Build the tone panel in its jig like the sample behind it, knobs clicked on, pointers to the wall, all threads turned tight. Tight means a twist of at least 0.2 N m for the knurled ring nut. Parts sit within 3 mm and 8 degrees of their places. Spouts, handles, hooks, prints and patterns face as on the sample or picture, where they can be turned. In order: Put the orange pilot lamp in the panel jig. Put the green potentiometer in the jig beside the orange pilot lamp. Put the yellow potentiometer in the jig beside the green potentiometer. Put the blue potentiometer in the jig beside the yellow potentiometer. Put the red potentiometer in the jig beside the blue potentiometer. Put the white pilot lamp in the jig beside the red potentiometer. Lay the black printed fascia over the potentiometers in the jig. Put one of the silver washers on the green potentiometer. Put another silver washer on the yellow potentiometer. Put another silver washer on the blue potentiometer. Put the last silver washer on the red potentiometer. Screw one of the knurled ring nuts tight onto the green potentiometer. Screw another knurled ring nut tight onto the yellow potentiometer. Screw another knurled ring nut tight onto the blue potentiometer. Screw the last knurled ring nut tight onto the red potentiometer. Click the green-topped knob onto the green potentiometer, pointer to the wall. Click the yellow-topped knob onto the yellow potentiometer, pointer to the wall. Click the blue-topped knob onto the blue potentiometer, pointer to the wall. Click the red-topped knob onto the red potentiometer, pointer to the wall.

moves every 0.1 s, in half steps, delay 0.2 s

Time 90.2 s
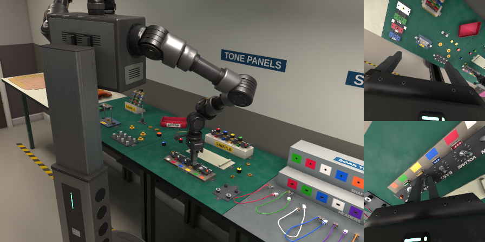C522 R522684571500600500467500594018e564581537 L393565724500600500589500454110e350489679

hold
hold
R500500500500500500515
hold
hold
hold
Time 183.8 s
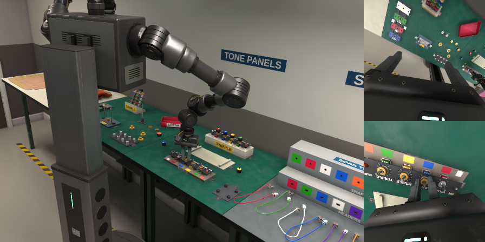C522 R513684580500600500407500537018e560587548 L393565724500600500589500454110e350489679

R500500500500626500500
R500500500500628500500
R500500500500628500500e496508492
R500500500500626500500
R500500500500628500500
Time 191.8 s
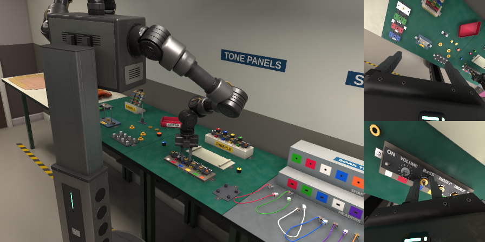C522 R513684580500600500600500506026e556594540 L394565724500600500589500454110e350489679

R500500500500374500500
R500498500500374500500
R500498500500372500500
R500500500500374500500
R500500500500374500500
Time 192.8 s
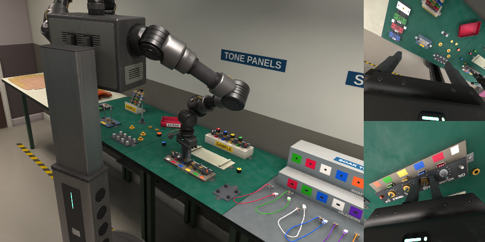C522 R513684580500600500434500575026e560588547 L393565724500600500589500454110e350489679

R500500500500374500500
R500500500499374502500e505486519
R500500500500374500500
R500500500500374500500
R500500500500374500500
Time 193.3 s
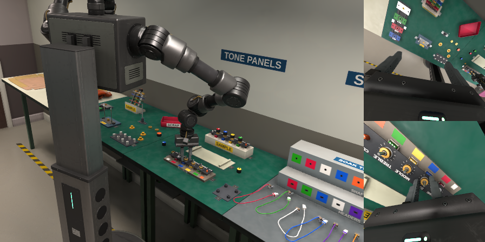C522 R513684580500600500404500474026e561586550 L393565724500600500589500454110e350489679

R500498500500374500500
R500498497500374500500
R500500500500388500474e503488520
R500500500500470500500
R500500500500558500500
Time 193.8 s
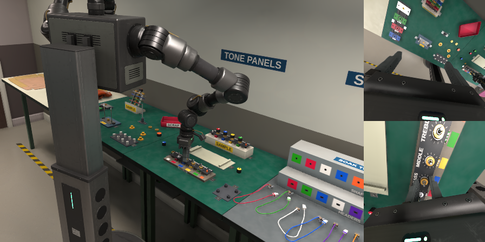C522 R513684580500600500482500402026e562583553 L393565724500600500589500454110e350489679

R498500499500610500500
R500500500500620500500
R500500500500622500500
R500500500500622500500
R500500500500622500500e497508488
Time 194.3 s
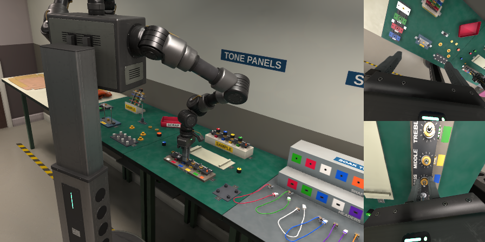C522 R513684580500600500446500416018e561584553 L394565724500600500589500454110e350489679

R500500500500620500500
R500500500500620500500
R500500500501622498500
R500500500501620498500
R500500500500620500500e497508490
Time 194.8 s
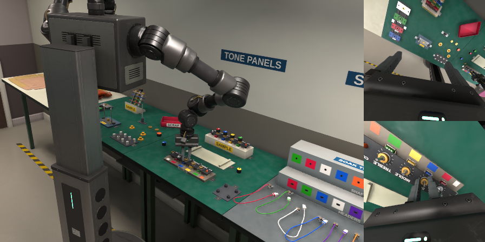C522 R513684580500600500400500507018e560587549 L393565724500600500589500454110e350489679

R500500500500620500500
R500500500500622500500
R500500500500620500500
R500500500500620500500
R501500498501622498500
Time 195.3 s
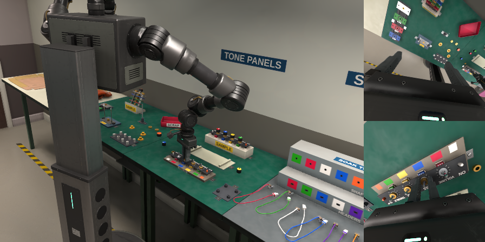C522 R513684580500600500458500591018e559590546 L393565724500600500589500454110e350489679

R501500498501622498500e495506494
R501500498500620500500
R500500500499620502500
R500500500500622500500
R500500500500622500500
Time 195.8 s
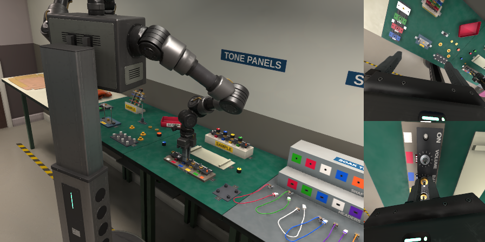C522 R513684580500600500558499581018e558592543 L393565724500600500589500454110e350489679

R499500502500622500500
R500500500500622500500
R500500500500622500500
R500500500500614500500e495506494
R500500500500576500500
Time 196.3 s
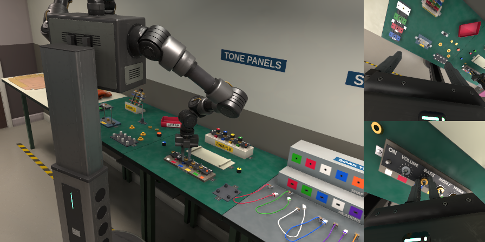C522 R513684580500600500599500489018e556595540 L393565724500600500589500454110e350489679

R500500500500532500500
hold
hold
R500500500500530500500
R500500500500554500500
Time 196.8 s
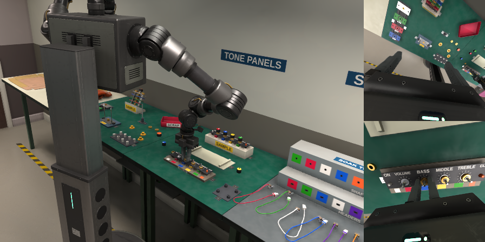C522 R513684580500600500579500439018e555596538 L393565724500600500589500454110e350489679

R500500500500546500500
hold
hold
hold
R500500500500502500510
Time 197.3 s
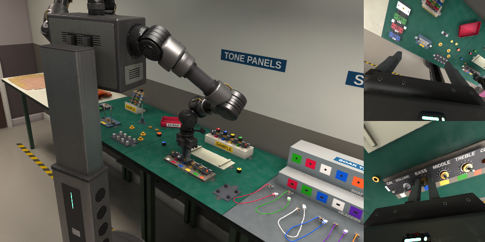C522 R513684580500600500561500421018e555596538 L393565724500600500589500454110e350489679

R500500500500502500508
hold
hold
R500500500500474500500
R500500500500426500500
R501500498500416500474
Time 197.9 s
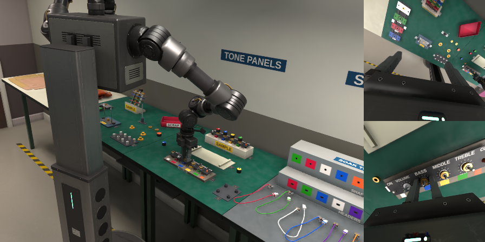C522 R513684580500600500560500420026e555596538 L393565724500600500589500454110e350489679

R501500498500448500500
hold
hold
R501500498500516500500
R501500498500544500500
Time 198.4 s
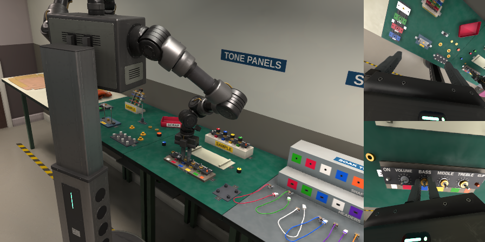C522 R513684580500600500589500454018e555596538 L393565724500600500589500454110e350489679

R500500497500552500500
hold
R500500500498510499500
hold
hold
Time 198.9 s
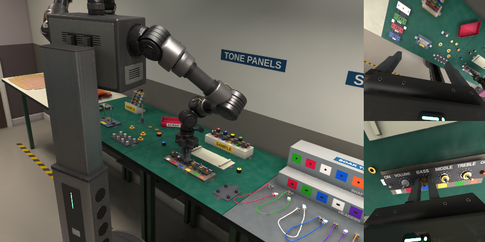C522 R513684580500600500575500434018e555596537 L393565724500600500589500454110e350489679

R500500500501500498514
hold
hold
hold
R500500500
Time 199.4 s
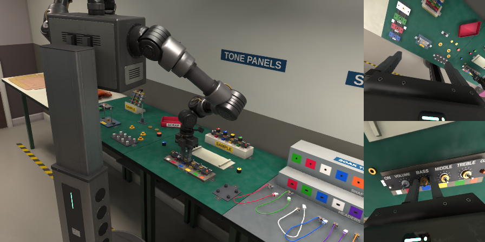C522 R513684580500600500574500433032e554596538 L393565724500600500589500454110e350489679

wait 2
R500494500500488500500e507490508
R500486500500472500500
R500472500500444500500
R500464500499418502500e519474525
R496460505499396502500e528458546
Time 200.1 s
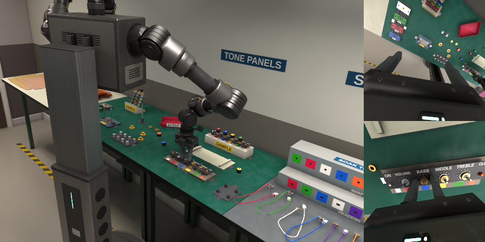C522 R513683580500600500580500440032e555595539 L393565724500600500589500454110e350489679

R493462512500384500500e525456559
R488468526500378500500e514464571
R479480537498378499500e504470586
R473490552498378499500e491482594
R468498561500378500500e481486597
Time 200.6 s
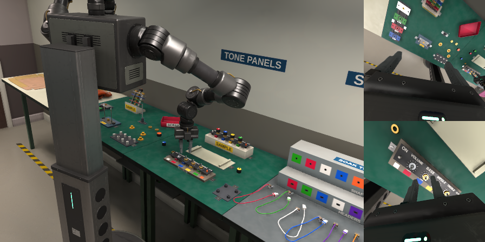C522 R512674582500600500597500525032e561586550 L394565724500600500589500454110e350489679

R465504566499378502500e474488596
R465510569500376500500e468492591
R463516568500376500500
R464522563500376500500
R470526555500376500500
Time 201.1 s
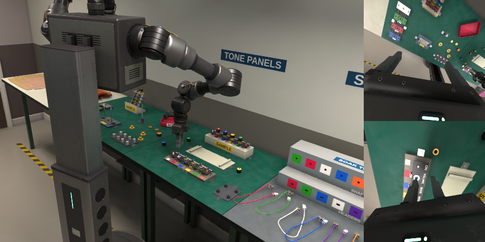C522 R503674600500600500512500599032e554583578 L393565724500600500589500454110e350489679

R477530543500376500500
R487530527500376500500
R492526517500380500500
R497518508502394501500
R498512503502416501500
